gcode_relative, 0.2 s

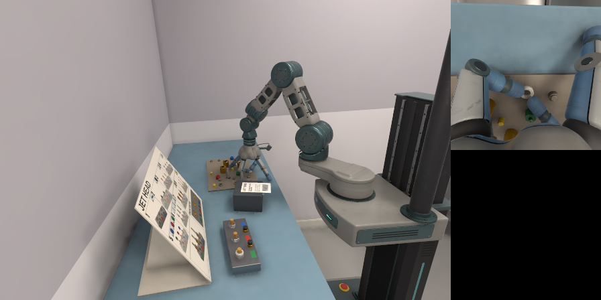R 377 -362 6, 2 -2 -100, 69 72 0, 14, tips 0 -16 127, 117 0 144, 0 16 127, -118 0 143. Base. Camera 521 764 568, -2 -94 -35, -100 5 -6

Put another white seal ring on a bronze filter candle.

G91 G1 X0.2 Y-0.5 Z8.1 A0.0 B0.0 C0.0 S0.0
M100 (index) -2.6 0.0 2.3
M100 (ring) 2.3 0.0 2.1
